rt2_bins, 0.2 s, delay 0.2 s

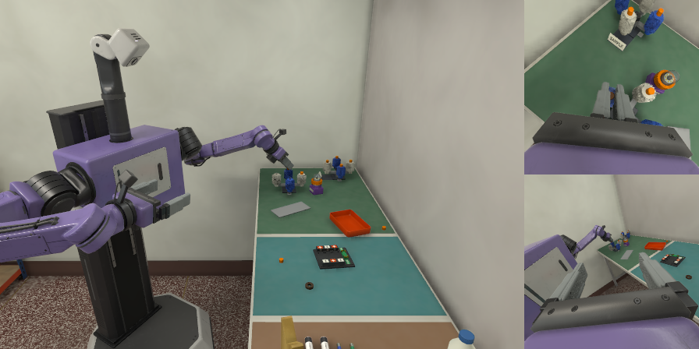R 362 -121 307, -3 100 -7, 99 2 -12, 94. L 287 657 99, 33 58 -75, 87 -50 0, 12. Camera 948 -638 667, -49 78 -39, 85 52 -1

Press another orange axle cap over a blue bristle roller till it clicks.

0 128 128 128 128 128 128 0 128 128 126 127 129 128 184
